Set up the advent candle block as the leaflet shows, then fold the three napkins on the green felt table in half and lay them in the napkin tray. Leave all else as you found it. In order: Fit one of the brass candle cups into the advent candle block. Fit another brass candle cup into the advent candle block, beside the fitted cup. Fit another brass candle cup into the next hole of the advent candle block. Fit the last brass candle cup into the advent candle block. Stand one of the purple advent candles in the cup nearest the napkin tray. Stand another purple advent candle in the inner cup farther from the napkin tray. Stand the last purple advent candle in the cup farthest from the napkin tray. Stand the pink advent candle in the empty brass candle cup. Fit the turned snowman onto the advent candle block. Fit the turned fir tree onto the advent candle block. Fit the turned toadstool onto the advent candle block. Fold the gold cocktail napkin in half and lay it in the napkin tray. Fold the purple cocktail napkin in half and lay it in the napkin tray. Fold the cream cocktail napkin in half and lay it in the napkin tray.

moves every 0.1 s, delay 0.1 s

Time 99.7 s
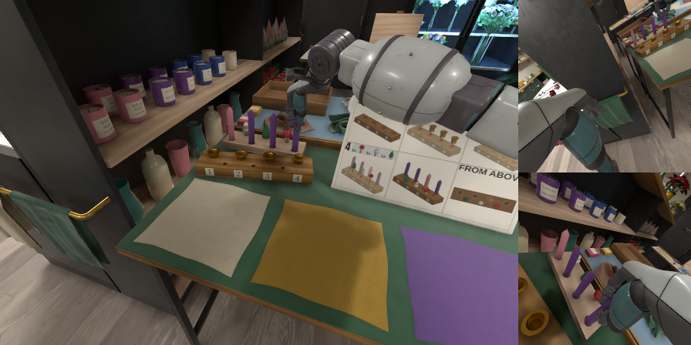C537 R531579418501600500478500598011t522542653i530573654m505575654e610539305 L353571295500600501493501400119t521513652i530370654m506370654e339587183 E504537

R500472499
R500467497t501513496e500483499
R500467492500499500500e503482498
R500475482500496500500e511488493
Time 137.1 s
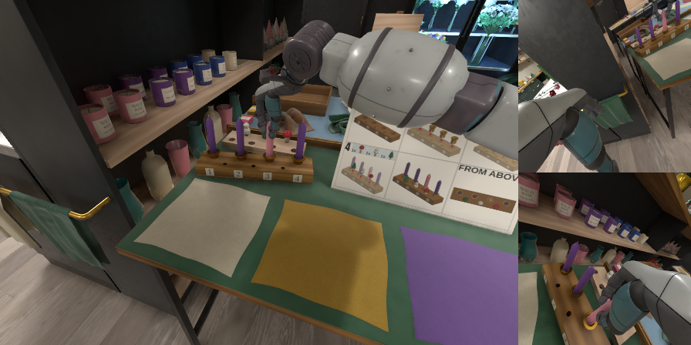C537 R508573398500600501457499590014t522540653i530573654m506575655e610539305 L353571295500600501493501400119t521513652i530370654m506370654e339587183 E504537

Rt500497500i500504500m500503500
Rt500492500i500509500m500509500
Rt500489500i500513500m500512499
Rt500488501i500513501m500512500
Rt500493500m500507500
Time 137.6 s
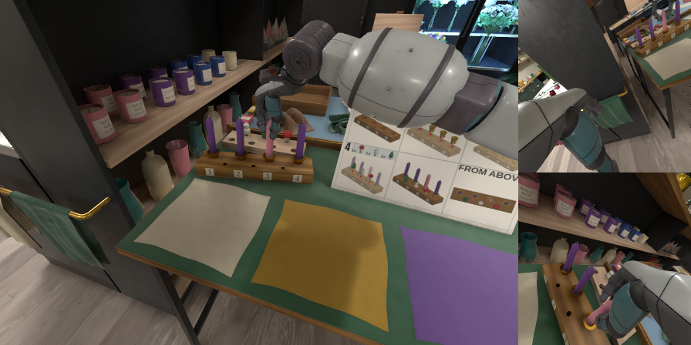C537 R508574398500600501457499590026t522535653i530579654m506581655e610539305 L353571295500600501493501400119t521513652i530370654m506370654e339587183 E504537

hold
hold
hold
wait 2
R500491500e500492500
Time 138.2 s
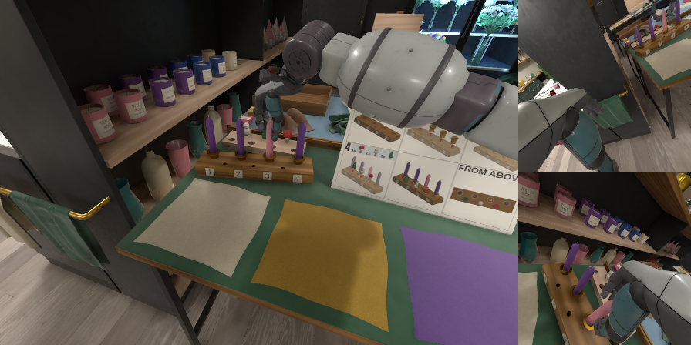C537 R508573398500600501457499590044t522526653i530590655m505591654e610539305 L353571295500600501493501400119t521513652i530370654m506370654e339587183 E504537

R500482501e500487500
R500470501
R499466501
R498467506
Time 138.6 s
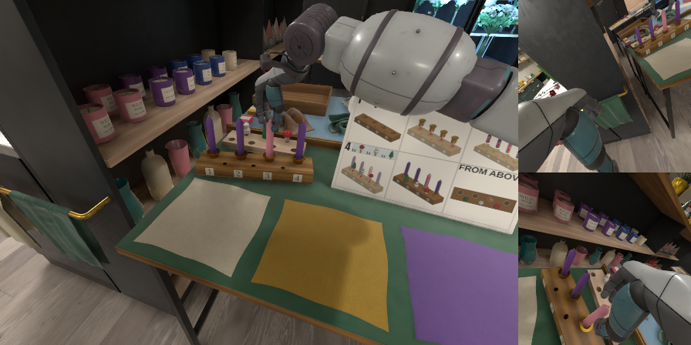C537 R508565398500600501457499590044t522526653i530590655m505591654e610534306 L353570295500600501493501400119t521513652i530370654m506370654e339587183 E504537

R496474513
R493486523500499498500
R490495533501499497500e470490514
R486502541502499496500e463491516
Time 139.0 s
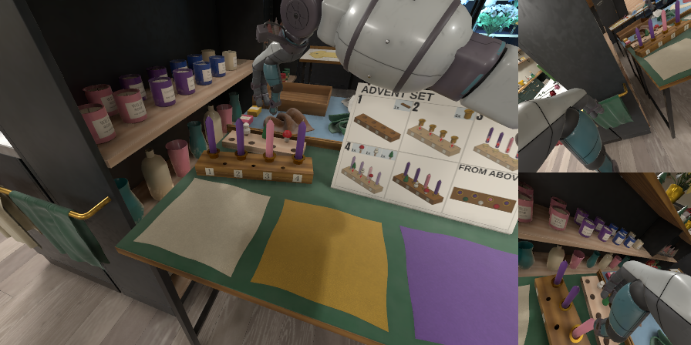C537 R506556405501600501456500590044t522526653i530590655m505591654e604529309 L353570295500600501493501400119t521513652i530370654m506370654e339587183 E504537

R484502546503499495500e455492518
R482503545503499495500e452494517
R481503544503499495500
R480506540504500495500
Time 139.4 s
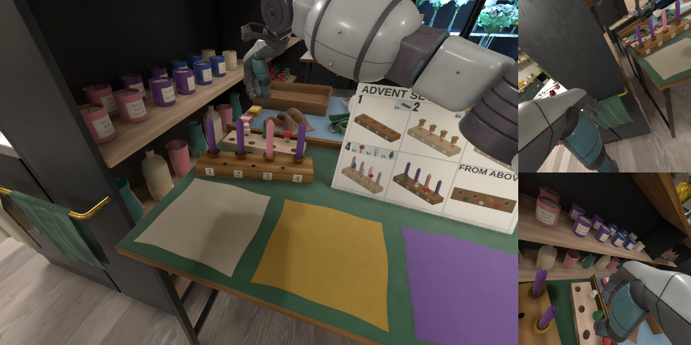C537 R501557420507600502455501589044t522526653i530590655m505591654e587526315 L353571295500600500493500400119t521513652i530370654m506370654e339587183 E504537

R479511538504500495500
R479518536504500496500
R479525534503500497500
R483530528503500497500
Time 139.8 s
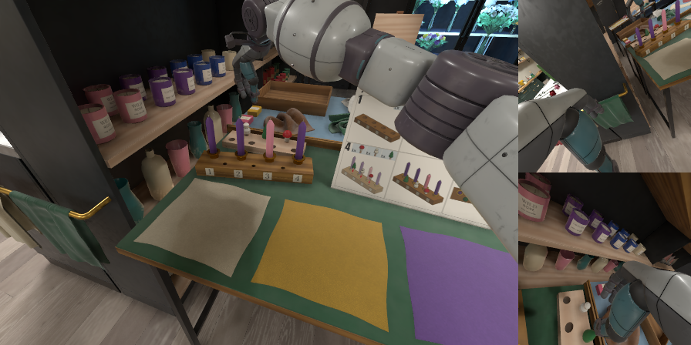C537 R493562438513599505454501589044t522526653i530590655m505591654e566526320 L353571295500600500493500400119t521513652i530370654m506370654e339587183 E504537

R487532522
R493532515
R497530510e488511501
R499527506
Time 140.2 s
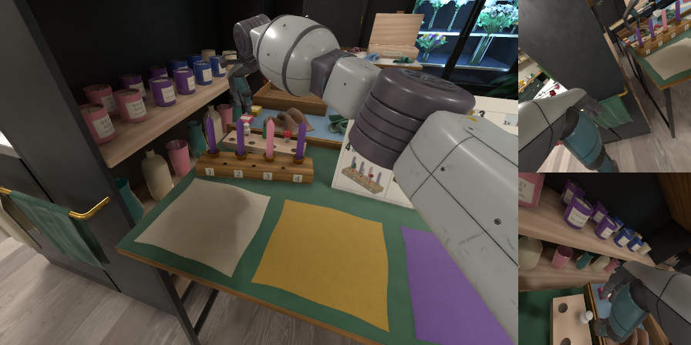C537 R488573445515599507454501589044t522526653i530590655m505591654e550531321 L353571295500600500493500400119t521513652i530370654m506370654e339587183 E504537

R500521504
R500512502
hold
hold
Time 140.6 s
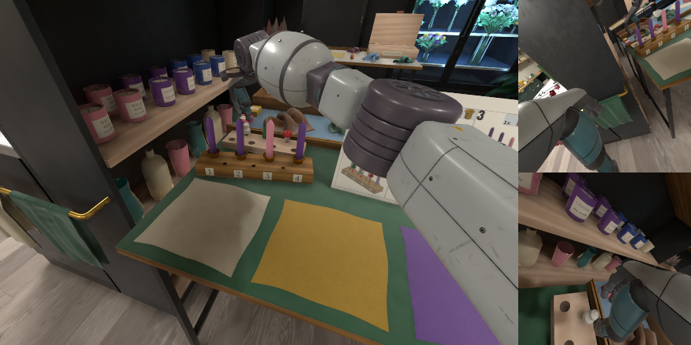C537 R488582447515599507454500589044t522526653i530590655m505591654e548535322 L353571295500600501493501400119t521513652i530370654m506370654e339587183 E504537

R500500499
hold
hold
R500503500m500499500
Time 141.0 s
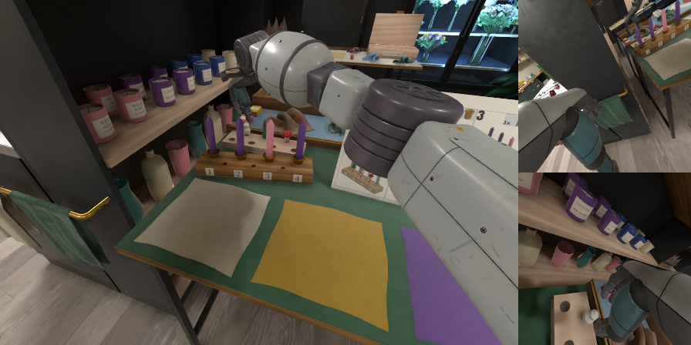C537 R488582447515599508454500589044t522526653i530590655m505591654e548535322 L353571295500600501493501400119t521513652i530370654m506370654e339587183 E504537

R500506499500501499500t500501501i500499500
R501510498
R501512498m500499500
R501514499t500501500m500499500
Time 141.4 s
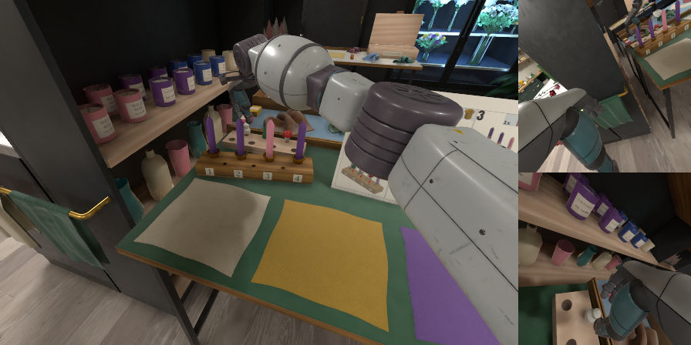C537 R488585446516598508455500589043t522526654i530589655m505590654e549536322 L353571295500600501493501400119t521513652i530370654m506370654e339587183 E504537

R500513499t500502500i500499500m500499500
R499513499m500498500
R499512500i500498500
R500511500
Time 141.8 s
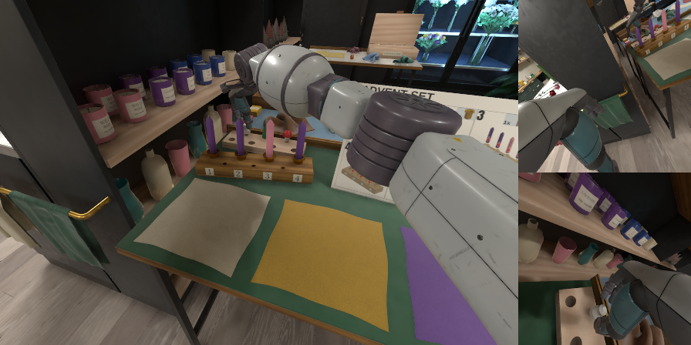C537 R488590446516598508455500589040t522528654i530588655m506588654e550539322 L353571295500600501493501400119t521513652i530370654m506370654e339587183 E504537

R500507500
R500503500
hold
R500500500
hold
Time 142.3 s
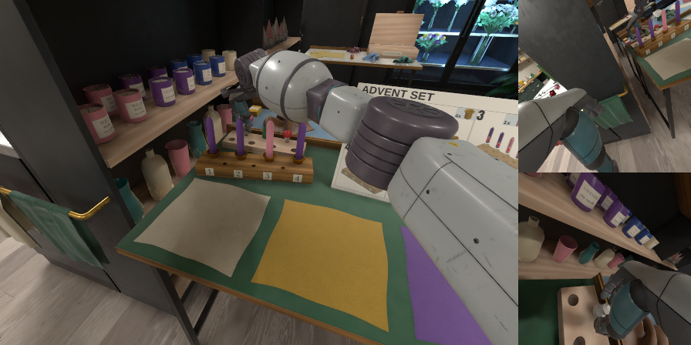C537 R488593446516598508455500589038t522528654i530587655m506587654e550541322 L353571295500600501493501400119t521513652i530370654m506370654e339587183 E504537

hold
Rt499504500i500495500m500497500
Rt499508500i500492500m500493500
Rt500510500i500489500m500490500
Rt500511500i500494500m500489500
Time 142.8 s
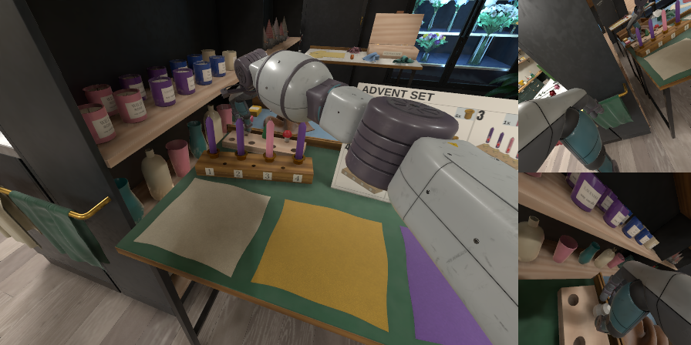C537 R488593446516598508455500589028t521534654i530581655m506583654e550541322 L353571295500600501493501400119t521513652i530370654m506370654e339587183 E504537

Rt500505500i500494500m500495500
Rt500505500i500496500m500495500
Rt500503499i500496499m500499500
Rt501509497i499495498m500498499
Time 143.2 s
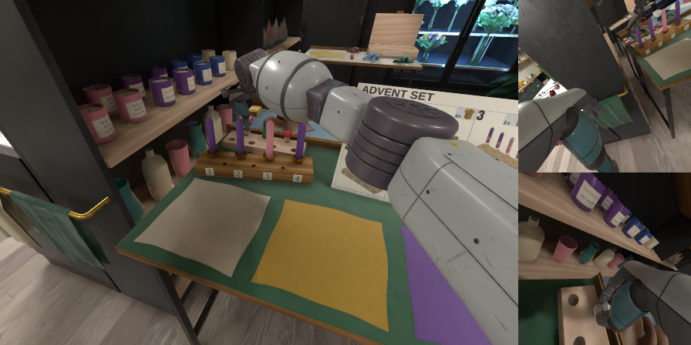C537 R488593446516598508455500589015t521540654i530575655m505575655e550541322 L353571295500600501493501400119t521513652i530370654m506370654e339587183 E504537

Rt501512496i499493497m501498498
Rt500508497i499495498
Rt500506498
Rt500507498
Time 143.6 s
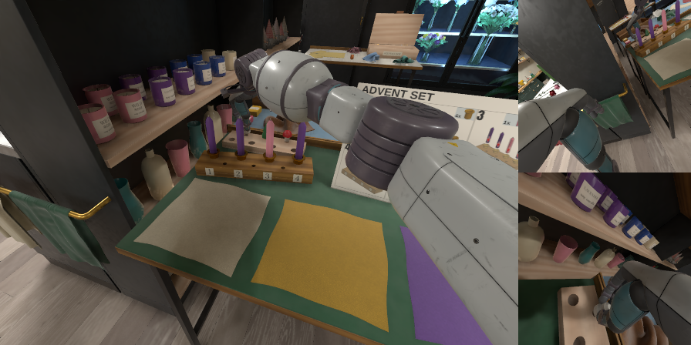C537 R488593446516598508455500589013t522542653i530574655m506575654e550541322 L353571295500600501493501400119t521513652i530370654m506370654e339587183 E504537

hold
R500499500
R500492500
R500483500
R500473500
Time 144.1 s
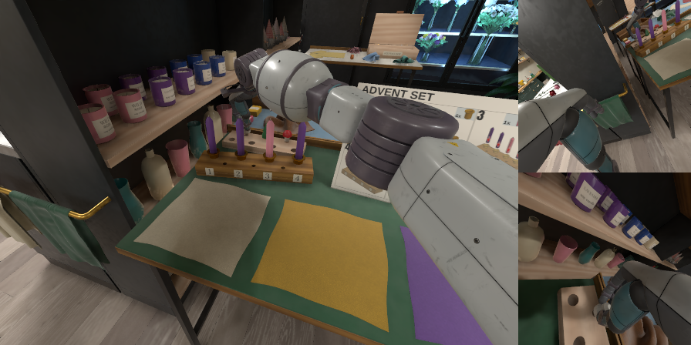C537 R488592446516598508455500589013t522541653i530574654m506575654e550540322 L353571295500600501493501400119t521513652i530370654m506370654e339587183 E504537

R500468498
R501462495e505478500
R502459492e511476499
R503459488
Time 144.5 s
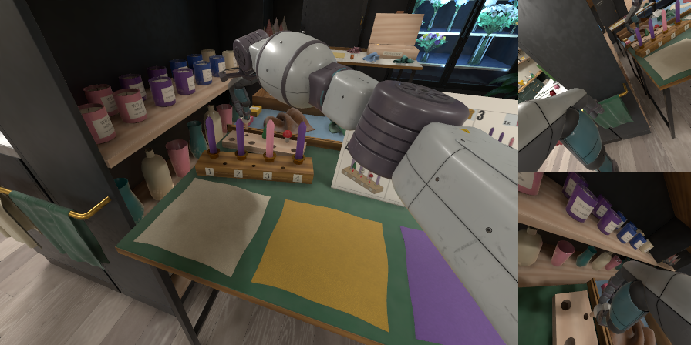C537 R488579445516598508455500589013t522541653i530574654m506575654e551534322 L353571295500600501493501400119t521513652i530370654m506370654e339587183 E504537

R504464485
R505469482500499500500
R507475478500496500500t501510497i500494498m500497499
R509478471499493500500t501511497i500493498
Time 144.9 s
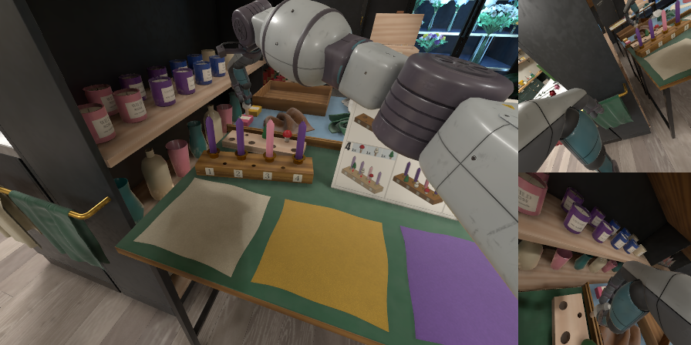C537 R490564440516598508455500589013t521541653i530574654m506575654e559526321 L353570295500600501493501400119t521513652i530370654m506370654e339587183 E504537

R512479466499489500500t501512496i500492497e545493492
R514481461499486501500m500496498e548496491
R515483458499483501500e547500490
R514486456499481501500e546504488
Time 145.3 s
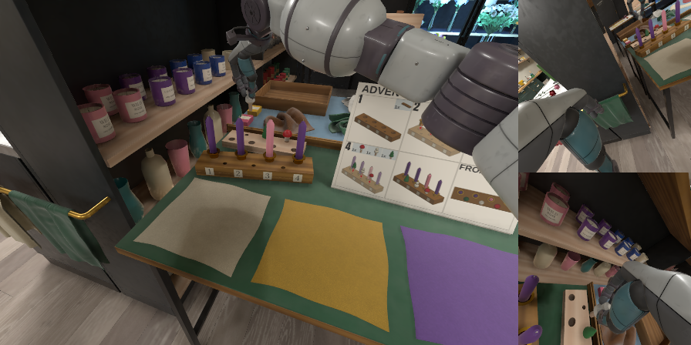C537 R494555427515598511443499582012t522542652i530574654m506575654e577524318 L353570295500600501493501400119t521513652i530370654m506370654e339587183 E504537

R512489457499480500500e539505489
R510493460498481500500e532507490
R506495464498482500500e525508491
R503499467498482501500e520509493
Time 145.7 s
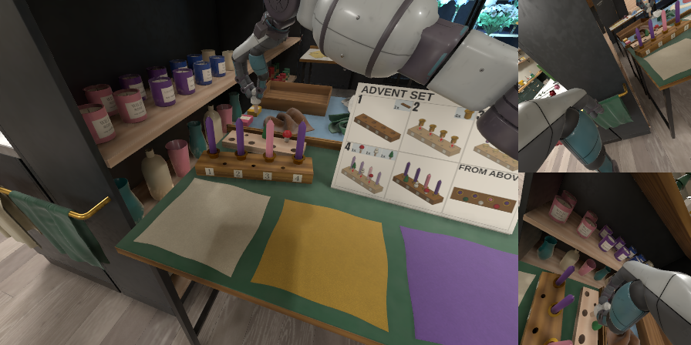C537 R498550410511598515423499564012t522542652i530573654m506575654e593526313 L353570295500600501493501400119t521513652i530370654m506370654e339587183 E504537

R500502468498482501500e519511492
R499507468498482501500
R497508469499482501500
R496512471499482501500
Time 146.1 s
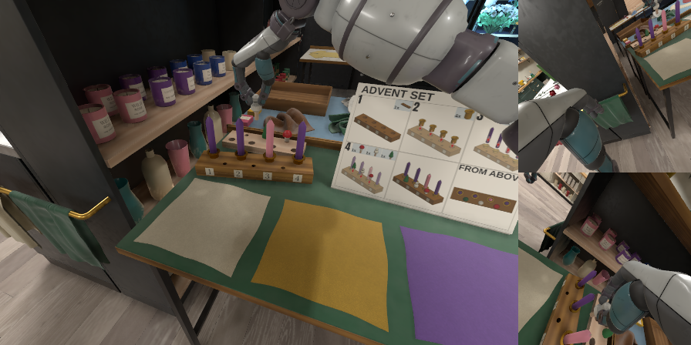C537 R499551396507598517410499543012t522542652i530573654m506575654e602530310 L353571295500600501493501400119t521513652i530370654m506370654e339587183 E504537

R496514474498483501500
R497516480498484501500
R497518487499485501500
R498524495499487501500e498515501
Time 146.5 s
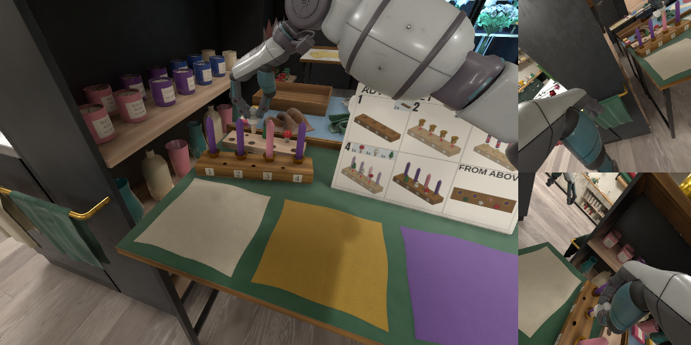C537 R497555386502598517402498521012t522542652i530573654m506575654e605537308 L353571295500600501493501400119t521513652i530370654m506370654e339587183 E504537

R499530501499489500500t500509498i500494499m500497499e497516501
R500538505499492500500t500507498i500496499e496520501
R501542508499494500500e496524500
R502539509e497520500
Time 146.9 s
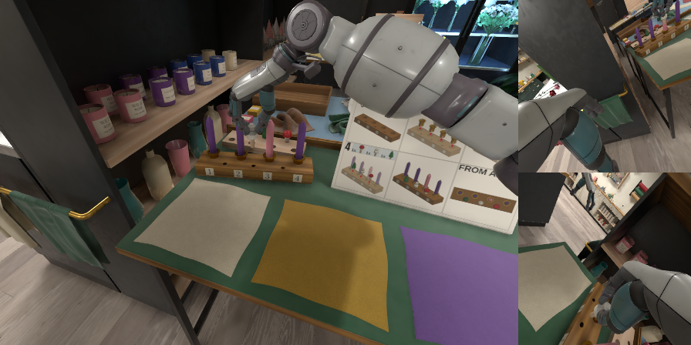C537 R496567385498599517400497505012t522542653i530573654m505575654e605544308 L353571295500600501493501400119t521513652i530370654m506370654e339587183 E504537

R501532509e497516500
R501524508e498511500
R501517506
R501510503
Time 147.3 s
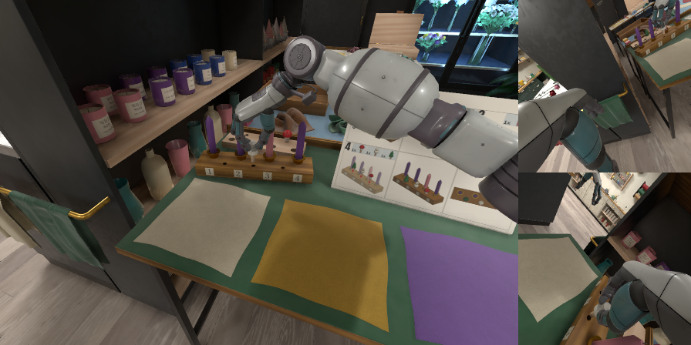C537 R497580388498599516400497503012t522542653i530573654m505575654e603551308 L353570295500600501493501400119t521513652i530370654m506370654e339587183 E504537

hold
R500500501501499500500
hold
R500500500500500500500
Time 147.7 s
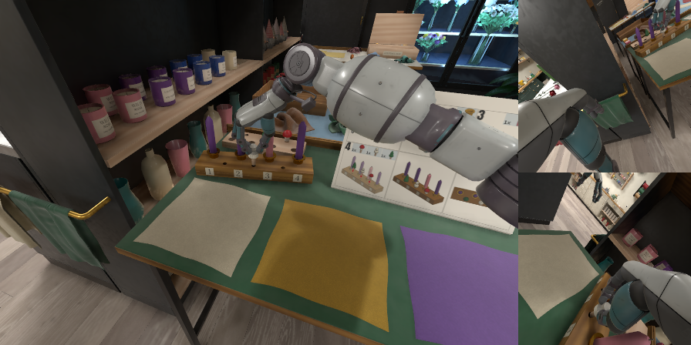C537 R497583389498599516400497502012t522542653i530573654m505575654e603552308 L353570295500600501493501400119t521513652i530370654m506370654e339587183 E504537

hold
R500500499
hold
R499501499
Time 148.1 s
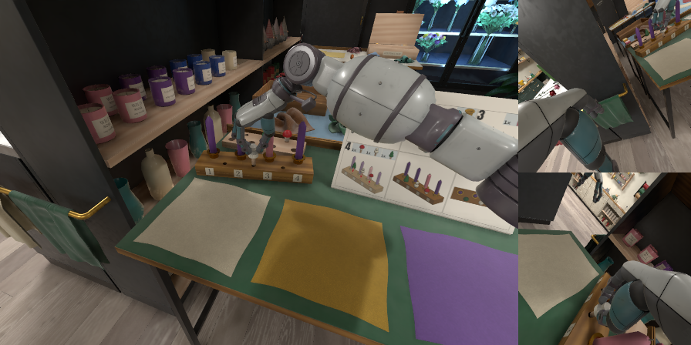C537 R497583389498599516400497502012t522542653i530573654m505575654e603552308 L353570295500600501493501400119t521513652i530370654m506370654e339587183 E504537

hold
R500501499
hold
hold
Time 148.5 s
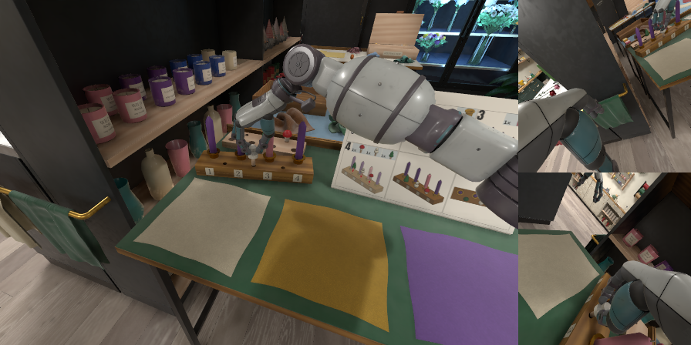C537 R497583389498599516400497502012t522542653i530573654m505575654e603553308 L353570295500600501493501400119t521513652i530370654m506370654e339587183 E504537

hold
R500501500
R500503500
R500504500
R500505500
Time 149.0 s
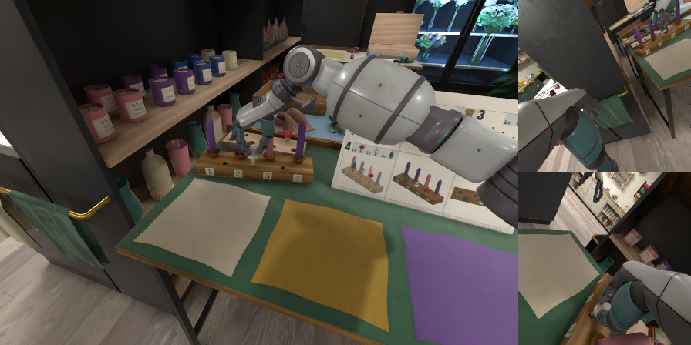C537 R497584389498599516400497502012t522542653i530573654m505575654e603553308 L353570295500600501493501400119t521513652i530370654m506370654e339587183 E504537

R500505500
R500506500
R500506500
R500507500
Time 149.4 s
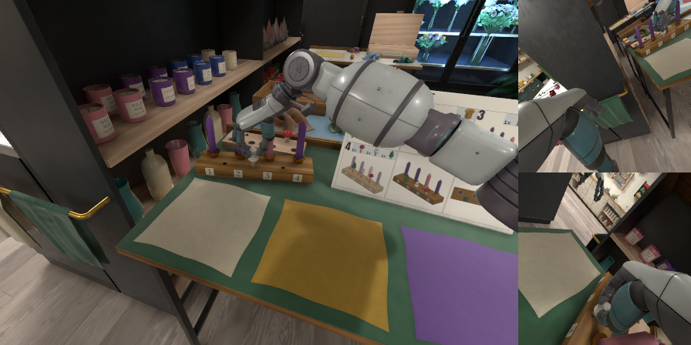C537 R497586389498599516400497502012t522542653i530573654m505575654e603554308 L353570295500600501493501400119t521513652i530370654m506370654e339587183 E504537

R500507500
R500507500
R500505500
R500504500
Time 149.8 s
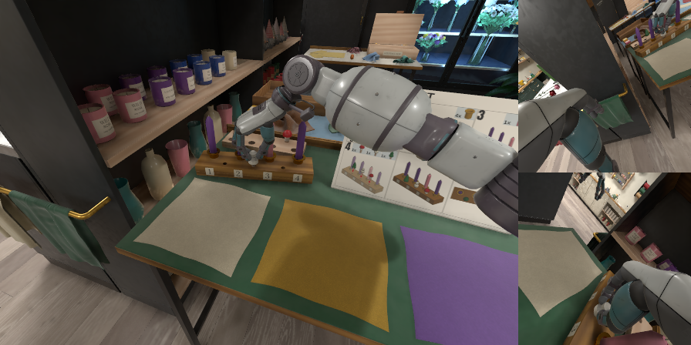C537 R497589389498599516400497502012t522542653i530573654m505575654e603556308 L353570295500600501493501400119t521513652i530370654m506370654e339587183 E504537

R500503500
R500504500
Rt500508498i499495498
Rt500509497i499494498m501496498
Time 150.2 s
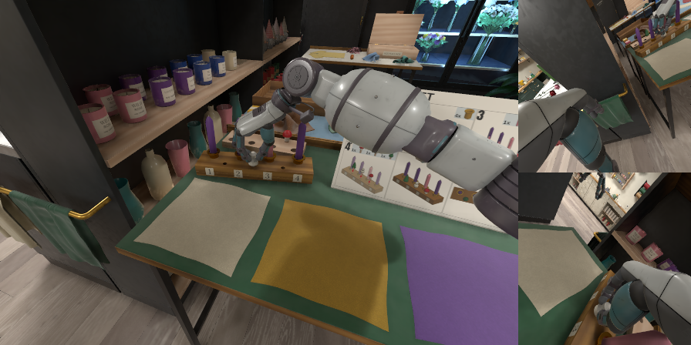C537 R497590389498599516400497502012t521542652i530573654m505575654e603556308 L353570295500600501493501400119t521513652i530370654m506370654e339587183 E504537

Rt500511497i499494498m501495498
hold
hold
Rt500505499i500497499m500497499
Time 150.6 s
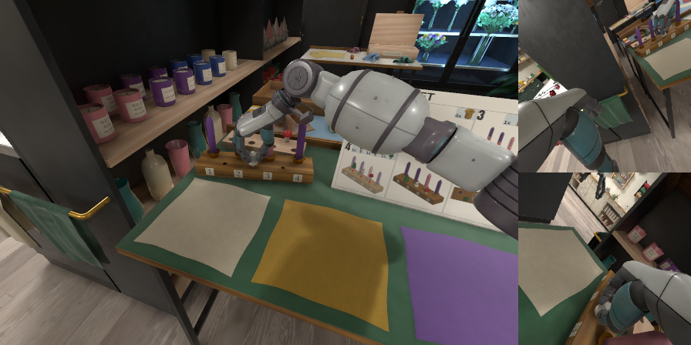C537 R497590389498599516400497502011t522543652i530573654m506575654e603557307 L353570295500600501493501400119t521513652i530370654m506370654e339587183 E504537

Rt500500499i500499500m500499500
Rt500499500i500501500m500501500
R500500500
Rt500499500i500502500m500501500
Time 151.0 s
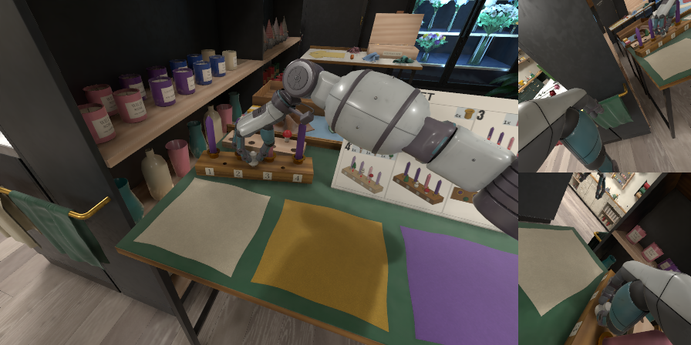C537 R497590389498599516400497502014t521541652i530573654m505576654e603557307 L353570295500600501493501400119t521513652i530370654m506370654e339587183 E504537

Ri500502500m500501500
Rt500495500i500506500m500505500
Rt500491501i500511501m500509500
Rm500507500
hold
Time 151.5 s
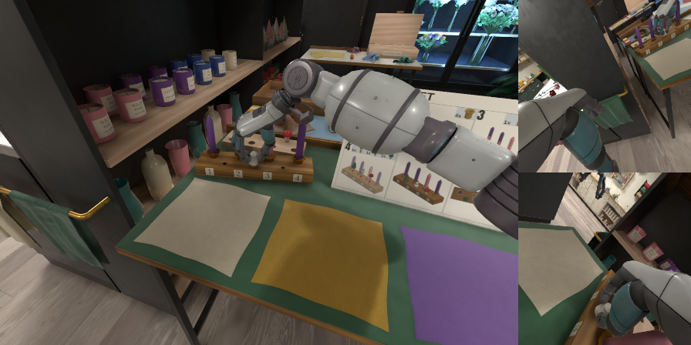C537 R497590389498599516400497502024t521536653i530580654m505582654e603557307 L353570295500600501493501400119t521513652i530370654m506370654e339587183 E504537

hold
Rt500499500
hold
hold
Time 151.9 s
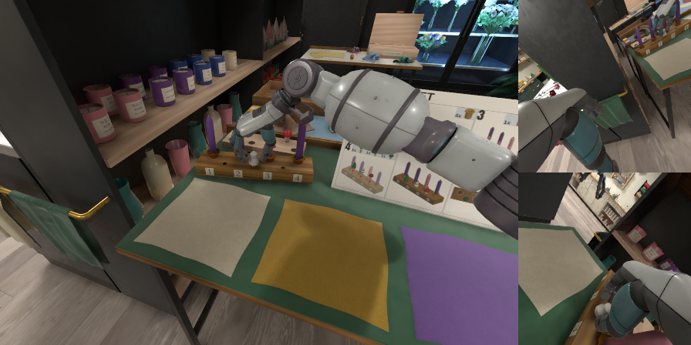C537 R497590389498599516400497502034t521532653i530585655m505585654e603557307 L353570295500600501493501400119t521513652i530370654m506370654e339587183 E504537

hold
R500492500
R500483500
R500473500e499483503
R500469498
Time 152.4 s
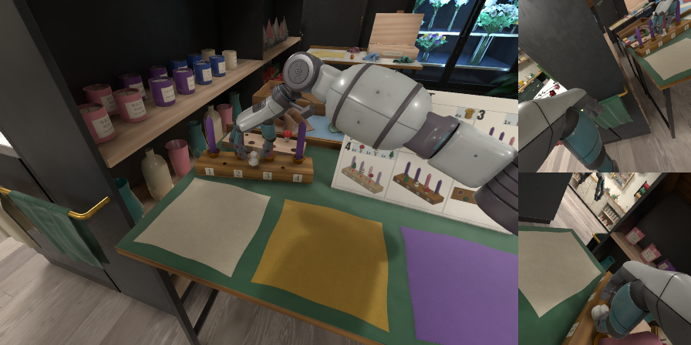C537 R497586389498599516400497502034t521531653i530585655m505585654e603555308 L353570295500600501493501400119t521513652i530370654m506370654e339587183 E504537

R499462495
R499460492
R499462493e500479502
R500468497500501500500
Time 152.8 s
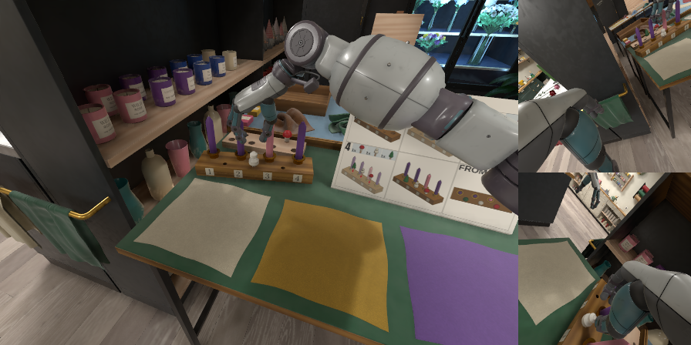C537 R497571387498599517400497502034t521531653i530585655m505585654e603548309 L353571295500600501493501400119t521513652i530370654m506370654e339587183 E504537

R500474502500505499500
R500477507500510499500
R500480512500515499500
R501483516500519499500
